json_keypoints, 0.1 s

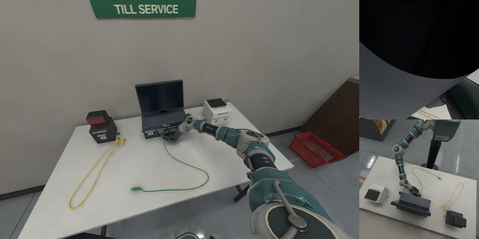R 649 -131 47, 44 89 -6, -11 -1 -99, 0, tips 4 41 122, 25 53 125, 4 61 126, -10 43 56, -22 42 51. Base. Camera 129 -36 647, 68 -28 -67, -38 -92 0
{"arm": {"points": [596.0, -238.8, 54.5, 650.2, -131.2, 57.1, 647.9, -131.5, 36.8], "thumb": [3.8, 41.5, 122.1], "index": [24.9, 52.7, 125.4], "middle": [4.1, 61.1, 125.9], "ring": [-10.1, 42.8, 55.9], "little": [-22.2, 42.0, 51.3]}, "base": [0.0, 0.0, 0.000]}

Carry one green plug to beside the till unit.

{"arm": {"points": [597.0, -237.8, 56.4, 652.0, -130.8, 59.4, 650.0, -131.1, 39.5], "thumb": [19.3, 74.6, 105.1], "index": [19.0, 34.8, 116.7], "middle": [5.6, 42.0, 116.6], "ring": [-10.1, 42.9, 55.5], "little": [-21.9, 42.0, 51.4]}, "base": [-0.1, 0.0, 0.000]}
